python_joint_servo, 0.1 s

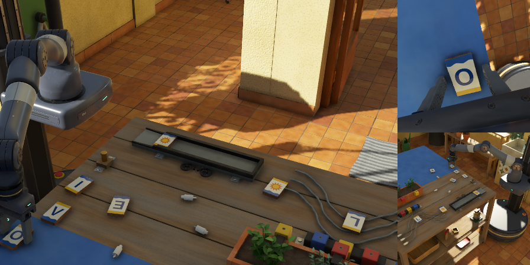R joints 60 75 24 -2 77 31, 397 -599 20, 0 -8 -100, -100 1 0, 65. Torso joints 444. Base. Camera 1228 -1261 962, -37 74 -56, 89 45 0
arm.servo_j([1.046, 1.302, 0.421, -0.040, 1.348, 0.541])
arm.gripper.move(0.065)
torso.move(0.444)
base.move(0.000, 0.000, 0.000)

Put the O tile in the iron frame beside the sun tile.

arm.servo_j([1.046, 1.313, 0.416, -0.040, 1.343, 0.541])
